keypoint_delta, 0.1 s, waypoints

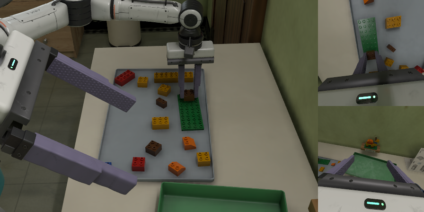R -52 335 343, 78 62 4, 5 0 -100, 128. L 71 734 938, 0 100 0, -100 0 -4, 30. Base. Camera 774, -2 64 77, 100 3 0

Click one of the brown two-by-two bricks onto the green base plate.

R500500500 L499503498511499501492499501 B500500500
